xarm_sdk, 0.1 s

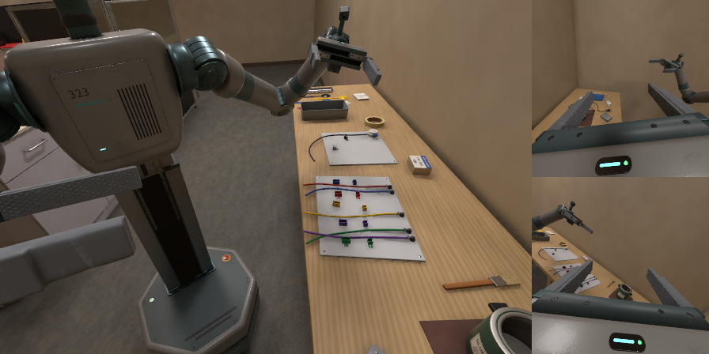R 581 -33 1286, 15 99 -7, 95 -12 28, 128. L 384 457 1264, 77 -63 -7, -59 -76 28, 128. Camera 785 -9 1418, -70 41 -59, 55 83 -7
right.set_servo_cartesian([581.2, -32.8, 1286.1, 104.3, -73.1, 157.9])
right.set_gripper_position(850)
left.set_servo_cartesian([383.6, 457.5, 1264.3, 104.3, -73.5, 37.0])
left.set_gripper_position(850)

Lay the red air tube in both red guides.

right.set_servo_cartesian([580.9, -32.7, 1310.8, 104.0, -73.0, 158.2])
left.set_servo_cartesian([383.4, 457.1, 1289.6, 104.2, -73.6, 37.1])
